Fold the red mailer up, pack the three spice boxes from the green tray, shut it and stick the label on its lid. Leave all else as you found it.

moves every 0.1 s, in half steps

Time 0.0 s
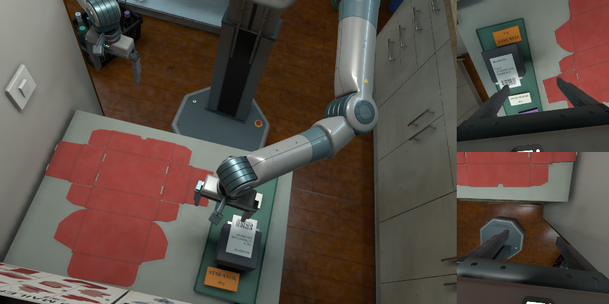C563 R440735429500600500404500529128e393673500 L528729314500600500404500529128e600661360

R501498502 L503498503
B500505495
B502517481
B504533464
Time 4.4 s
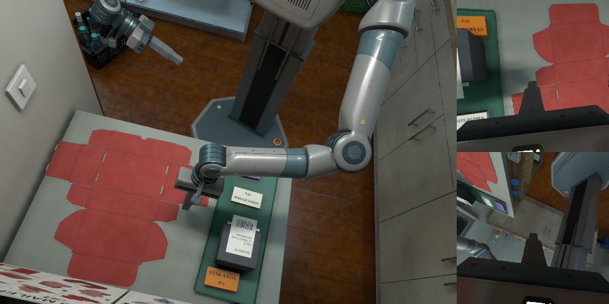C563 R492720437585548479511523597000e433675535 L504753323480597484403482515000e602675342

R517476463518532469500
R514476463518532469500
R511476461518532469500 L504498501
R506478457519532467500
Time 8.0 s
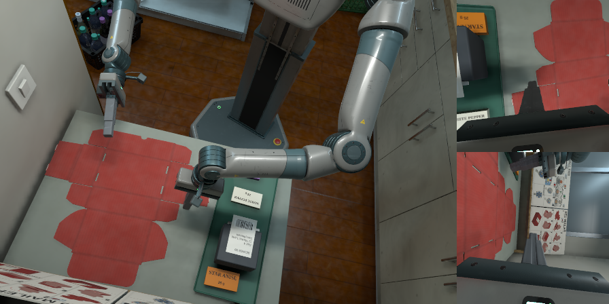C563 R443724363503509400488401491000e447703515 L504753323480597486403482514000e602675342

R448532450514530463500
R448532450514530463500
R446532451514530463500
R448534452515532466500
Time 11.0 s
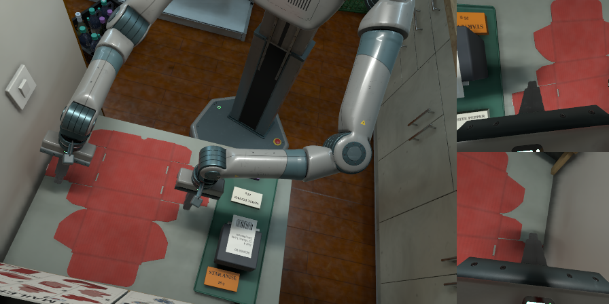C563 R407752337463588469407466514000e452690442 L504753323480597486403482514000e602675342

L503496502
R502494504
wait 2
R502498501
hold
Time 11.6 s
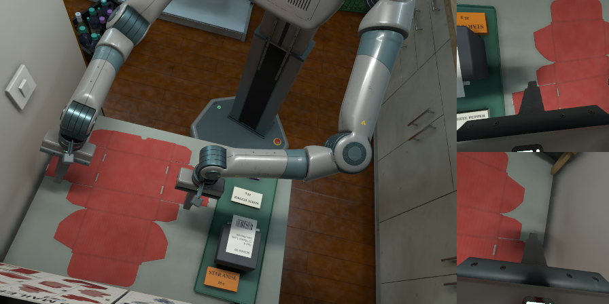C563 R407751338463588469407466514000e452690442 L504753323480597486403482514000e602675342

hold
R502532501 L502534501
R503564500 L503566500
R503574500 L503574502
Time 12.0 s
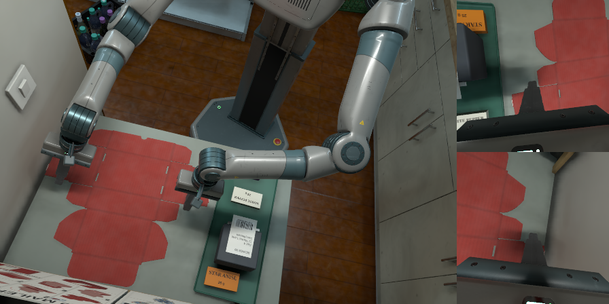C563 R407756337463588469407466514000e453691441 L505757323480597486403482514000e601677343

R503554502 L500554503
R510526507 L495528506
R517510517 L493512520e485504507
R521500535 L496502539
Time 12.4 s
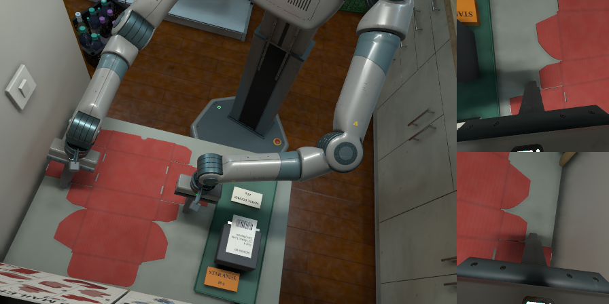C563 R408763338463588469407466514000e455693441 L504764323480597485403482514000e600680345

R521498552500498500500 L503500561500498500500
R519498566500496500500 L510500574
R517498572500494500500 L515500575500496500500
R519500573 L516502576500496500500
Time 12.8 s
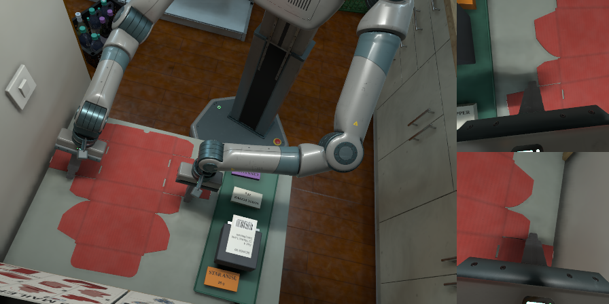C563 R411763347463587468407465512000e452698452 L505764333480597485402482513000e602682346

R519500573501496498500 L516500573
R520500571501496498500 L518500575501496498500e509516509
R517500572501494498500 L516500573503496500500e506514509
R517500572 L518500575500496500500e505516511
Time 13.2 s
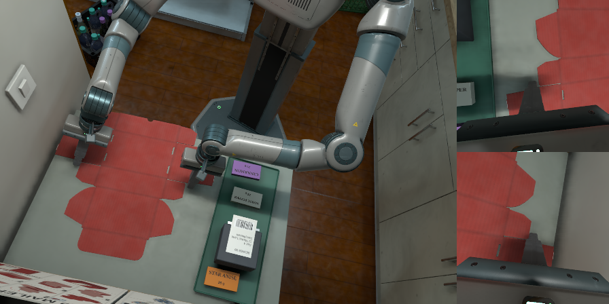C563 R414763359464587467407466510000e449702466 L507764345481597484402482511000e604685348

R520500571500496500500 L518500575500496500500e503518512
R520500571500496500500 L518500575500496500500
R520500568502496501500 L515500575
R514500549 L515500575500496500500
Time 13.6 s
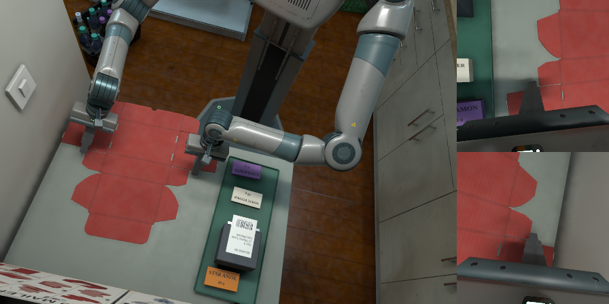C563 R417763370465587466406465507000e447704478 L510764358481597484402482508000e605689350

L514500569500496500500
L511500550
hold
hold
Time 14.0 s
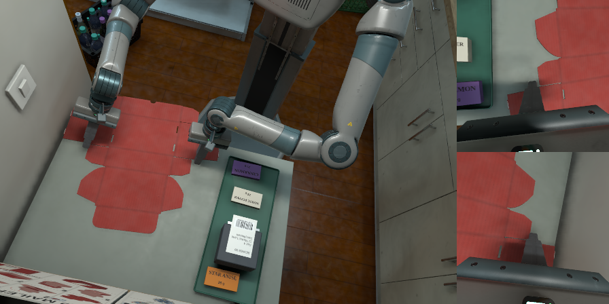C563 R418763373465587466406465507000e447704481 L511764367481597483402482507000e605692352

hold
hold
R498474499 L504476495
R503454502498500499500 L499456484502500501500e500474480
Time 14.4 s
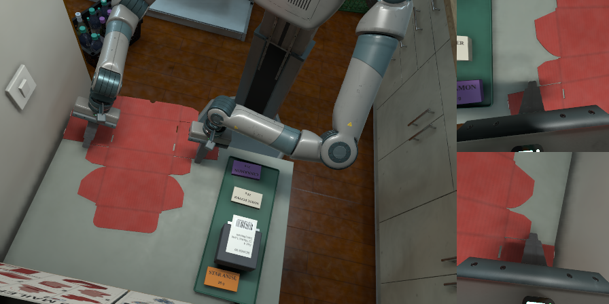C563 R417761373465587466406465507000e447704481 L511763367482597484402482507000e605692352

R523454526496498492500 L477454456501500508500e500468476
R551474556492498487510 L450470432503500517500e498472479
R569492582491498481509 L432488413504502522500
R579500592490500480506 L422494404504502525500
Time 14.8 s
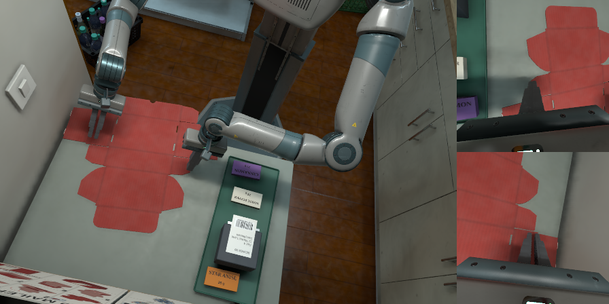C563 R425757382472588462404473507011e445703490 L503758356473595485404474507000e605688349

R581502596490500480500 L424498398503502527500
R583504597488500479507 L430498392502502528500e494490495
R584504595489498477500 L446498387503502530500e503490492
R584504595489498477508 L462498381503502530500e513490492
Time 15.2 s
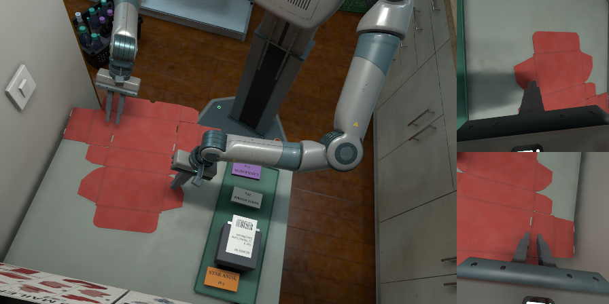C563 R438758398483588456401485508029e446703510 L492758338459591488409460507000e604686348

R584504595489498477500 L479500379502500531500e521494491
R582504594490498480507 L489500376502500531500
R573506583490498483500 L494504389502500528500
R559512565493498485504 L495506405502500524500
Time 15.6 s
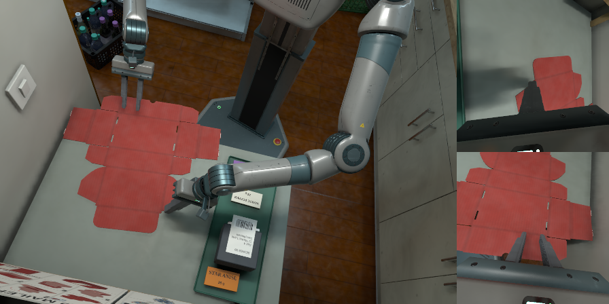C563 R451759413493587451400496508040e449699529 L489759319445583490416445506000e607685346

R536520539 L492514440501500516500
R519528519 L491520469
R506532505498500499500 L493516490
R503532502 L497510498
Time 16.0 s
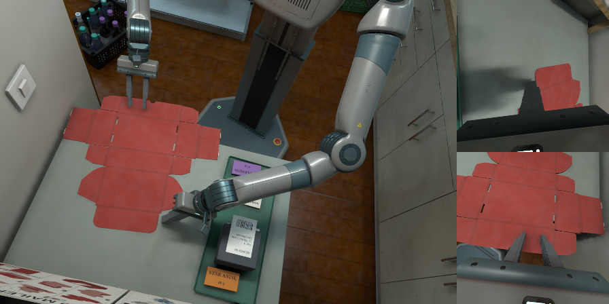C563 R454764416496587450400500508040e451699535 L488762313441580491419441506000e605686348

R502522501 L489500502
L478498504
L468498504
R502498501 L468498504
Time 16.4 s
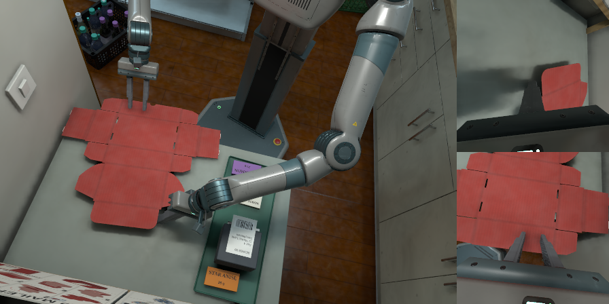C563 R454766417496586450400500508040e452699535 L484762313441580491419441506000e602686348

R502486501 L478498504
R502472501 L489496502
R504462501
R501458498
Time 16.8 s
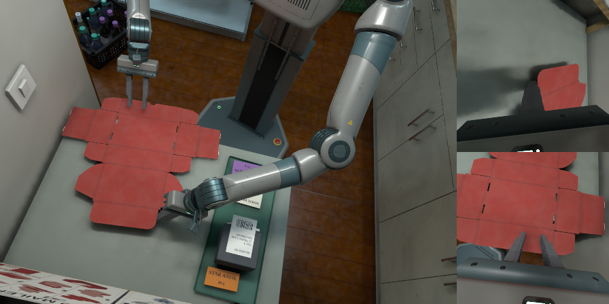C563 R454762417496586450400500508040e451698535 L481762313441580491419441506000e598686349

R492462484494500501500
R475468462487500501514
R456478431477500501500
R439484404469500502540
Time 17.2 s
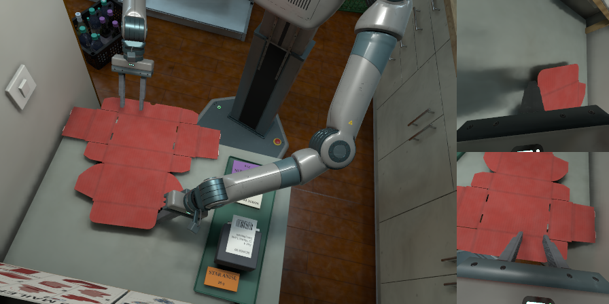C563 R449757409496582443400500508068e449698533 L481762313441580490419441506000e598686349

R428488388465500504532
R428492388463500503534
R441498408469500502500
R457506434476502502513
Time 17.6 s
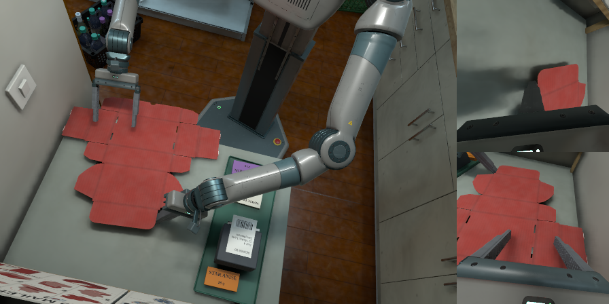C563 R438757392495570429400501507127e449701525 L481762313441580491419441506000e598686349

R477516464
R492524484
R500528497
R502530501499500502500
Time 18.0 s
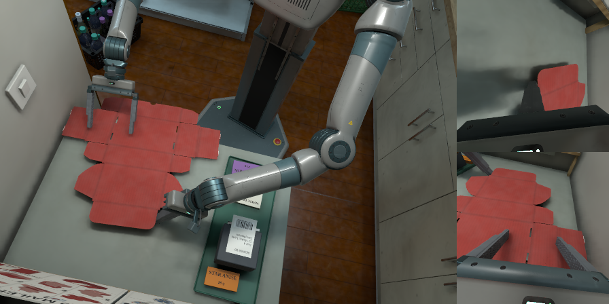C563 R436761389494567426400500508128e450703523 L481762313441580490419441506000e598686349

R502530501
R502530501
R502528504
hold
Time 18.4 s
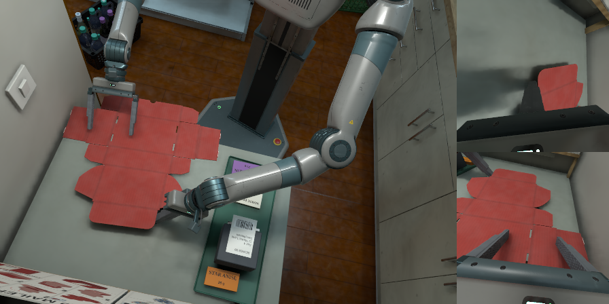C563 R436762388494565424400500508128e451704522 L482762313441580490419441506000e598686349

hold
R503528507
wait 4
L497498500
hold
hold
L494474505
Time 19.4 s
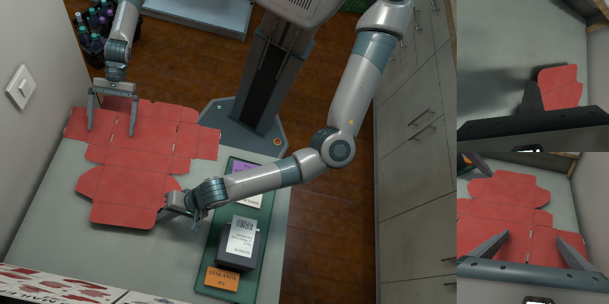C563 R436762388494564424400500508128e451704522 L482762313441580491419441506000e598686349

L492448511
L491422519e518470476
L496408526e523464472
L499394539e527462470
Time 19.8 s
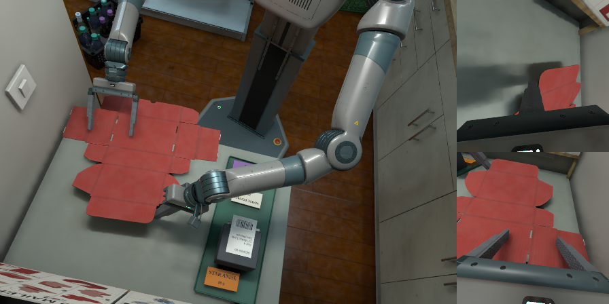C563 R436762388494564424400500508128e451704522 L481752315441580490419441506000e601682346

L499384549e528460471
L503382561
L500382572
L502388583
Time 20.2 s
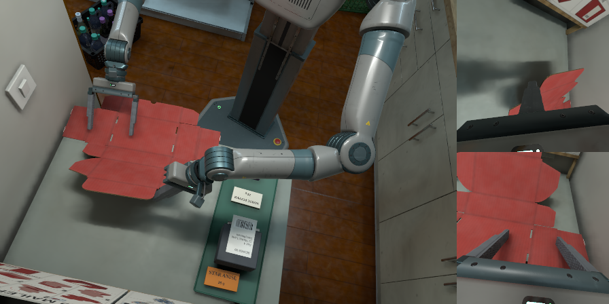C563 R436762388494564424400500508128e451704522 L481734325441580490419441506000e605676342

L500394592
L501404604e498476489
L502416613e490482493
L501428622e482488497
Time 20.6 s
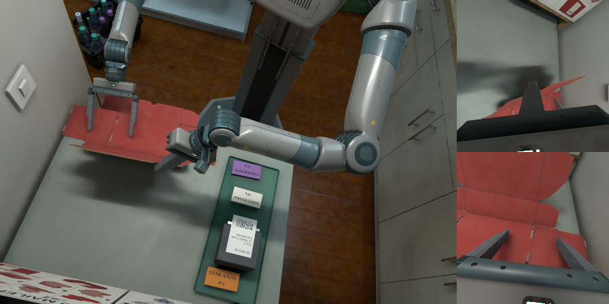C563 R436762388494564424400500508128e451704522 L482719338441580490419441506000e605672340

L502442627e472498504
L501454634e465508511
L502468637e458514517
L505482640e454524523
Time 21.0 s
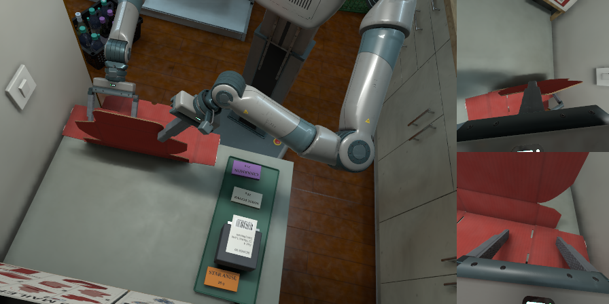C563 R436762388494564424400500508128e451704522 L482709361441580490419441506000e600673341

L507496641e449530530
L507510641e447542538
L507522634e448546544
L508534625e453550548
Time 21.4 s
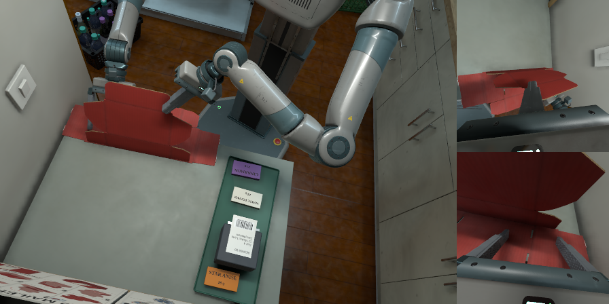C563 R436762388494564424400500508128e451704522 L483710385441580490419441506000e591679347

L507542614e459550549
L506548604e465552551
L506548591e472548549
L506536564
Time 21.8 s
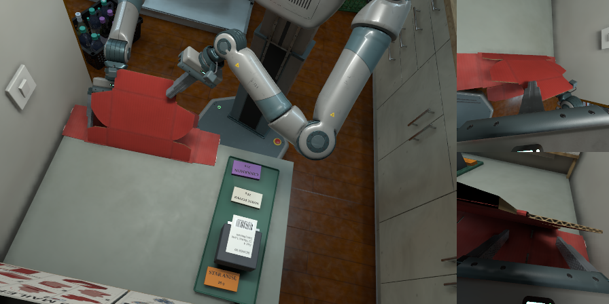C563 R436762388494564424400500508128e451704522 L484717402441580490419441506000e585687355

hold
L502506511
L501496496
L498478462
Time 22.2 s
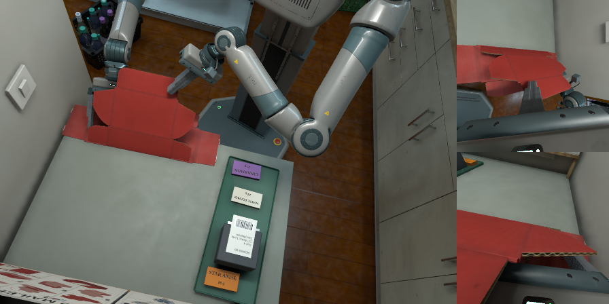C563 R435762388494564423400500508128e451704522 L485720406441580490419441506000e584690358

L495458422e526458454
L494446389e538442441
L494444375e542436439
L493454369e548442444
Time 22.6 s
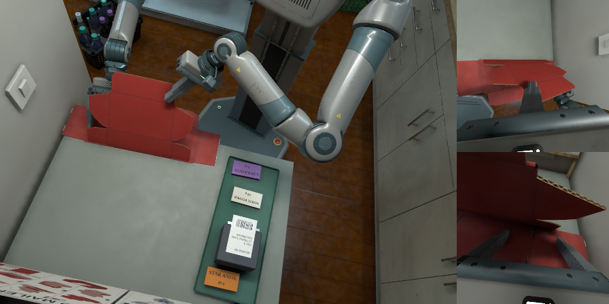C563 R435762388494564423400500508128e451704522 L484713394441580490419441506000e589682350

L492466368e551448450
L493482366e555458458
L495494363e555466466
L504510365e560476472
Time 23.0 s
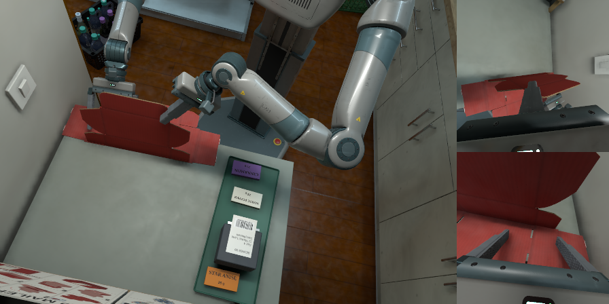C563 R436762388494564423400500508128e451704522 L482708370441580491419441506000e597674342

R504528508510500500500 L518522370e564484477
R504530505523500499500 L539534388e576494484
R504532505537500497500 L561540409e588502487
R504532505545502496500 L587544435e606510493
